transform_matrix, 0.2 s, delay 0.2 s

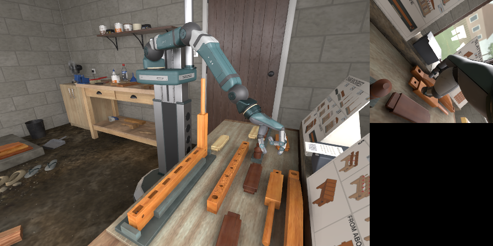R 330 716 884, 29 17 -94, 7 98 20, 19, tips 15 23 124, 15 70 125, 6 43 74. Base. Camera 961 738 1199, -81 -48 -34, -50 86 -2
matrix: -0.953 0.068 0.294 0.330 0.121 0.978 0.168 0.716 -0.276 0.196 -0.941 0.884; gripper: 0.019; thumb: 0.015 0.023 0.124; index: 0.015 0.070 0.125; middle: 0.006 0.043 0.074
base: 0.000 0.000 0.000

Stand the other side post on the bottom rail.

matrix: -0.938 -0.001 0.348 0.337 0.073 0.978 0.198 0.741 -0.340 0.211 -0.916 0.853; middle: 0.006 0.043 0.075
